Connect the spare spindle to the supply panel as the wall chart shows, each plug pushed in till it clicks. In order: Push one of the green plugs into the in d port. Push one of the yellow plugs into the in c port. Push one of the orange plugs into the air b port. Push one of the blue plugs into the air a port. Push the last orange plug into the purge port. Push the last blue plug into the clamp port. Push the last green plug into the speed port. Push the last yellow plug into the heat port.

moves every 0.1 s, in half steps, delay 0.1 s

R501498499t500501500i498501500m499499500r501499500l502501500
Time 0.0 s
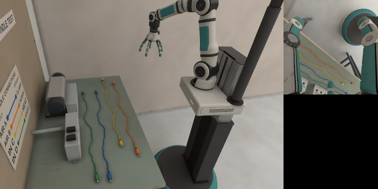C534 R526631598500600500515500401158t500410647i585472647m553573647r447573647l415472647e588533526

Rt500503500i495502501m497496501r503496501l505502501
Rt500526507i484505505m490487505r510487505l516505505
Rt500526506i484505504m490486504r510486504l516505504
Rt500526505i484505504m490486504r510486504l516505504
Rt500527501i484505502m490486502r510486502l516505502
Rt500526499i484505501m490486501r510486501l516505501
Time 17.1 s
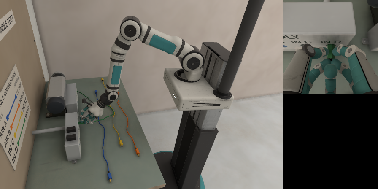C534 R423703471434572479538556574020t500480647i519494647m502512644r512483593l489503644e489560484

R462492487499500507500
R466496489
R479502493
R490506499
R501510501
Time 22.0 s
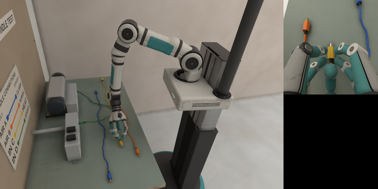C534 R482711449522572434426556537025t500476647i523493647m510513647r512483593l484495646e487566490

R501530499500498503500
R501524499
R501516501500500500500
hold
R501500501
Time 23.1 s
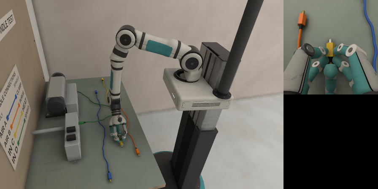C534 R482718448522572434426556536019t500479647i520493647m507508645r512483593l490496645e485572489

Rm491490491l513506491
Rm490490491
hold
Rl511507492
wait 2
R501486501
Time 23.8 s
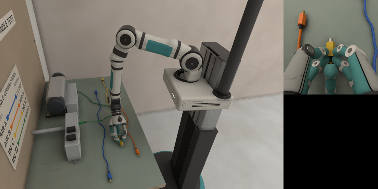C534 R482718448522572434426556536018t500480647i519494647m507506645r512483593l491495645e485572489

R500472503500502503500
R494452506500512503500
R489440509499524501500
R480442511499540499500
R476452513499550496500
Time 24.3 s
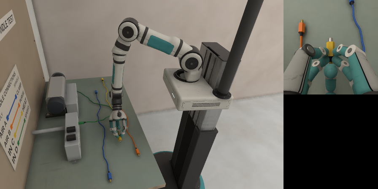C534 R480709449515572432429555543018t500480647i519494647m507506645r512483593l491495645e488563491

R473466513497556494500
R470474513497556494500
R469482514499556496500
R465484516501556496500
R462490516501558496500
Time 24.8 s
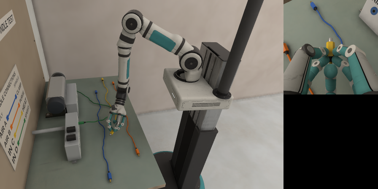C534 R470700453481572433464559573018t500480647i519494647m507506645r512483593l491495645e492554494

R459492513503558497500
R456496513506556497500
R453498513506554497500
R449502512506554500500
R445506510506552503500
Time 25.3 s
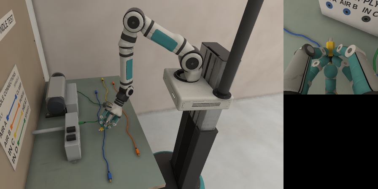C534 R457699457454575452507557582018t500480647i519494647m507506645r512483593l491495645e494551488

R439510507504550504500
R436514505503546506500
R436518499501536507500
R441520495501524507500
R455516495501512507500
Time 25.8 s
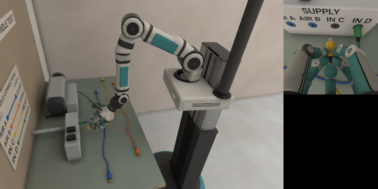C534 R442702459437574475535555576018t500480647i519494647m507506645r512483593l491495645e492555476

R473510496
R489502497
hold
R501498501
hold
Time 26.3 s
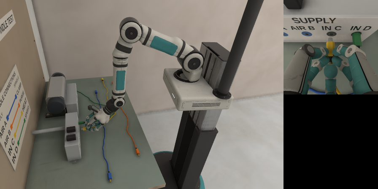C534 R435705458434572479537556574018t500480647i519494647m507506645r512483593l491495645e491559474

hold
R499500501500502497500
R494500500503504494500
R492498500503504492500
R492498500503502492500
R492498500
R490498499
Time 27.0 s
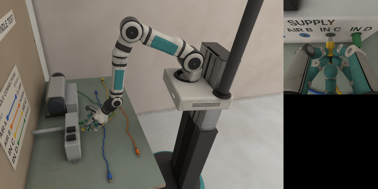C534 R433706458438576481542553574018t500480647i519494647m507506645r512483593l491495645e491558473

R490498499
R490498499
R493496499
R490494499
R486494497499500504500
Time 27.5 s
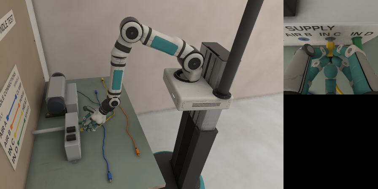C534 R431706457438576482542552574018t500480647i519494647m507507645r512483593l491496645e491558472

R482492496497500508500
R479492493496498510500
R476490493496498510500
R473490493496498513500
R469488492496498513500m494485491l515501492
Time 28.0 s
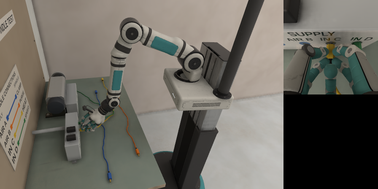C534 R428705456435573480539555574019t500480647i519494647m504511645r512483593l488500645e491559472

R469488492
R465488490m494484491l515500492
R465488490
R469492492
R480498494
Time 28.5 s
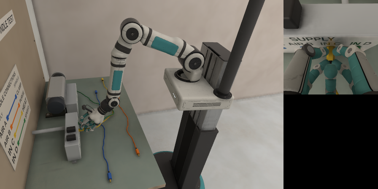C534 R426704456433571479537557573022t500480647i519494647m500516645r512483593l485504645e490560473

R493504499
R504506501
R511506503
R508504503
Rm491488491l512505492
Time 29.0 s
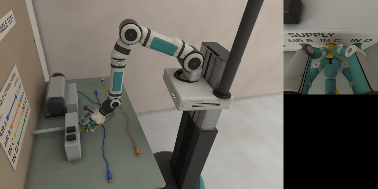C534 R428705456432570478536558573019t500480647i519494647m505509645r512483593l489498645e490561473

Rm489490492l511507493
hold
Rt500496500i504499500m502503500l495498500
Rm505505500l494497500
Rl494497500
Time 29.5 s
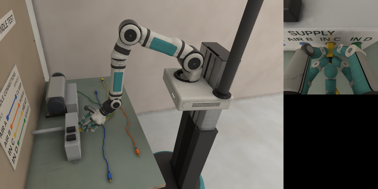C534 R428705456431569478536558573020t500478647i521493647m507509645r512483593l488496645e489561473

Rm505505500l494498500
Rm502503501l498500501
Rm500501501l500501501
Rm498499501
Rl502501501
hold
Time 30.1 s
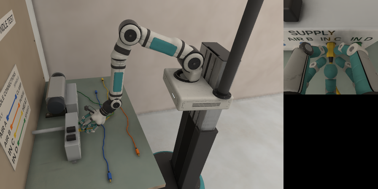C534 R428705456431569478536558573026t500476647i523492647m511514646r512483593l483495646e490562473

hold
R507486501
R518474501500498500500
R541460498503488500500
R566454493506474497500
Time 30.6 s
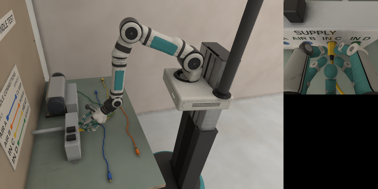C534 R431702456432569477534558574025t500476647i523492647m509513646r512483593l485495647e491559473

R589458484507458496500
R603472478507446493500
R609486475507440493500
R609494473506438494500
R607502471503438494500
